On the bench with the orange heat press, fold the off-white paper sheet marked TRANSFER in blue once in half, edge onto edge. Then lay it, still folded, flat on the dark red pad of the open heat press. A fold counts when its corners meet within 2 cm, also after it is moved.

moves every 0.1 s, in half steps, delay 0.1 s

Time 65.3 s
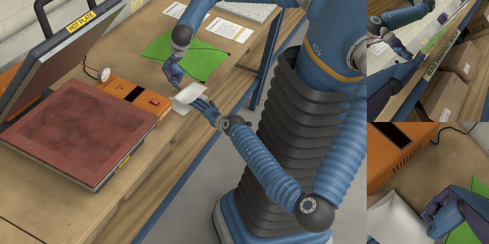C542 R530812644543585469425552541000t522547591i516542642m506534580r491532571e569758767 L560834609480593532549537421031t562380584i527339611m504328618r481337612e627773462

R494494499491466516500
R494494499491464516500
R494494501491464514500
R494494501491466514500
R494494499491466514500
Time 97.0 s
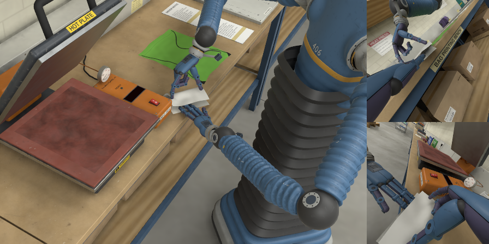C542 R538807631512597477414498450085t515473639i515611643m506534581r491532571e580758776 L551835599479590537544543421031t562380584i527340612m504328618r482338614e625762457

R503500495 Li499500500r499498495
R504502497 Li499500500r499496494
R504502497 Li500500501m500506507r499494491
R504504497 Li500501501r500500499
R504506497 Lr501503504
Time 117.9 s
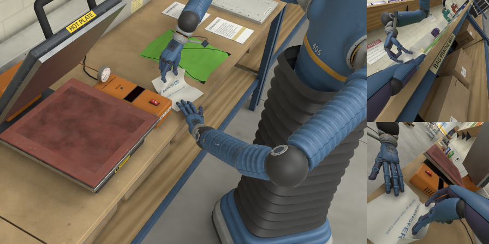C542 R519802648500600500437500422036t515505643i515577642m506535580r491532571e578743781 L545836603486590542526544414031t562380584i527339611m504328617r481337612e597731467

R481512516
R482512514500500498500
R484514513
R486514511498500498500
R486516511498500498500
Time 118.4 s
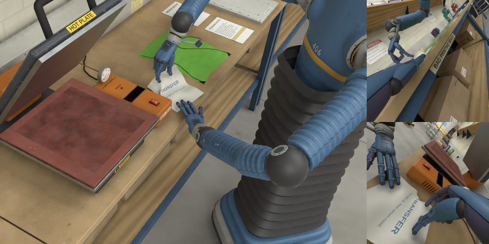C542 R514806652501600499437500422036t515505643i515577642m506535580r491532571e580742782 L545836603486590542526544414031t562380584i527339610m504327617r481337612e597731467

R486516511498500498500
R488514511498500498500
R488514511498500498500
R489514508498500498500
R493516506499500496500
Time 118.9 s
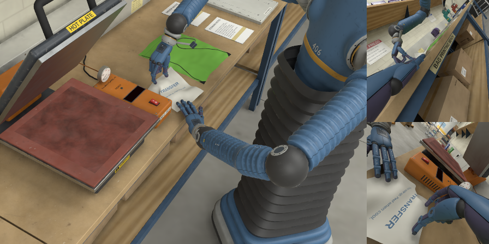C542 R511811655503600497437499422036t515505643i515577642m506535580r491532571e581743783 L545836603486590542526544414031t562380584i527339611m504327617r481337612e597731467

R493514506499500496500
R493512506498500498500
R496508503 Lm499516515
hold
Ri500499500 Lr501500500
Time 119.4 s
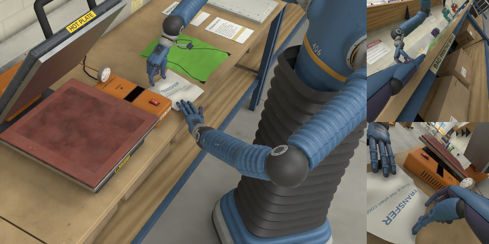C542 R509815657505600496437500422036t515505643i515577642m506535580r491532571e581744783 L545836603486590542526544414031t562380584i527339611m504328618r481337612e597731467

hold
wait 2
R502496500t500502500
R502496500502500498500
R499500496511500492500t499502500
R498504492518500486500t499500500i500502500
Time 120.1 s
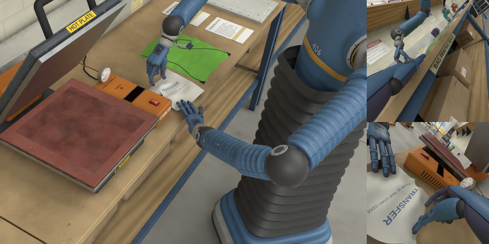C542 R509815657506600497437502422034t515506644i515577642m506535580r491532571e581744783 L545836603486590542526544414031t562380584i527339611m504328617r482337612e597731467

R501502496514500489500t499497500i500503500 Lm500516514
R504500501507498494500t499499500i500503501
R508502507t500496499i500507501
R508502507500498500500t500499500 Lm500517516
R506502507500498500500t500495499i500509501 Li500500501m499516515r499501501
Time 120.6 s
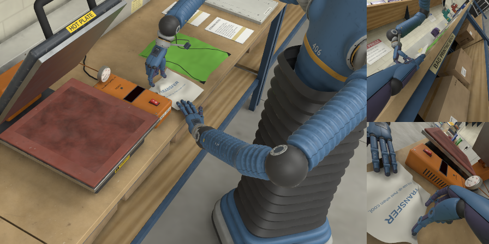C542 R509815657512599504439511422039t515503643i515579642m506534580r491532571e577745779 L545836603487590542526544414031t562380584i527339610m504328617r482337611e596731468

R506502507500498500500t499499500i500506501
R505502505500498500500t499496499i500508501 Lm500516516
R505504505500496500500t500498500 Lm500516516
R505504505t500495499i500510500 Lm500518517
R506502507502498500500t500498499i500507500 Lm500517516r500501501
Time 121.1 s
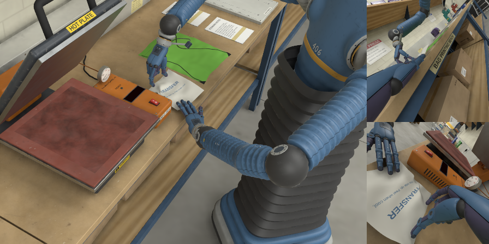C542 R510815659511599503441509420046t515498643i515585642m506534580r491532571e579744781 L545836603486590542527544414032t562380584i527339611m504328617r482337612e597731468

R506502507502498500500t500496499i500510500 Li500501501r500501502
R505502505500498500500t500498499 Li500501500
R505502505500498500500t500494499i500510500
R505502505500498500500t500493502i501513500
R505506505496498503500t500492500i501514500 Lr500501500
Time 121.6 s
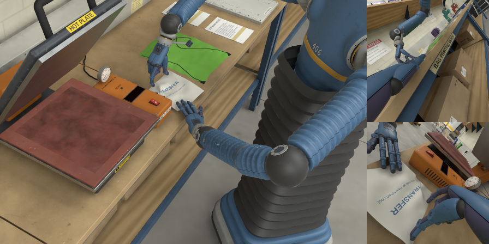C542 R511815660510599502442508419055t515494642i515593642m506534580r491532571e580743782 L545836603486590542527544414031t562380584i527339611m504328617r482337613e597731467

R507508503493498506500t500496500 Lr500500499
R507510503491500506500t500495498 Lm499516516r500501500
R505510503491500506500t500499499i500504500
R504508501495500503500i499495500
hold
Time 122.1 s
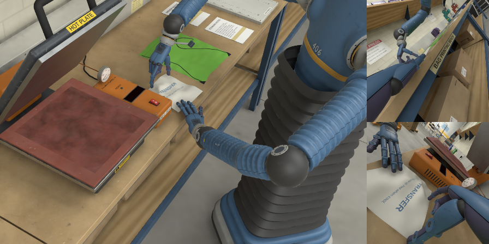C542 R511816661505600496442499418069t514485641i515604642m506534580r491532571e584741785 L545836602486590542527544414031t562380584i527340611m504328618r482338612e597731467

hold
Rt501504501i501496501 Lr500499500
Rt501514502i501486501m500500498r500500498 Lm500516515
Rt501524503i501475501m500500496r500500496
Rt501533502i501467498 Lr500501501
